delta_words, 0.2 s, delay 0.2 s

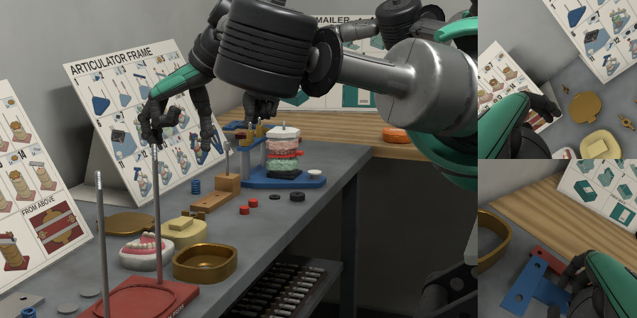R 25 433 1830, -12 99 4, 32 0 95, 13, tips 18 27 107, 17 65 108, 6 45 63, -10 43 55, -22 42 50. L -98 305 1214, 0 100 0, 92 0 -39, 73, tips 15 -3 125, 24 -91 126, 6 -91 125, -10 -40 66, -22 -39 60. Base. Camera 479, 0 27 96, 100 1 0

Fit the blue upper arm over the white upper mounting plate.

R right 7 up 72 near 47 tipaway 0 close 13t500508496i501491496m500500500r500500500l500500500 L right 0 open 1t500500500i500500500m500499500r500500500l500500500 B500500500
